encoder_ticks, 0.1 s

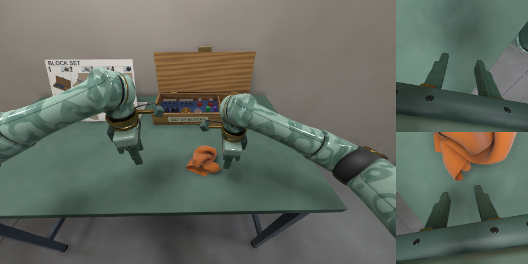R joints 74 26 -67 104 120 -133 35, 464 -99 928, 0 1 -100, 100 -9 0, 40. L joints 85 42 -68 116 135 -134 45, 439 180 994, 0 1 -100, -97 -24 0, 43. Torso joints 300. Base. Head 0 43. Camera 164 0 1341, 73 0 -68, 0 -100 0
2889,2348,1289,3233,3408,536,2444,40,3011,2526,1271,3363,3587,518,2560,43,300,0,0,2048,2047,2537

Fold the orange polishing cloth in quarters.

2888,2343,1272,3231,3387,559,2508,42,3011,2526,1271,3363,3587,518,2560,43,300,0,0,2048,2048,2537
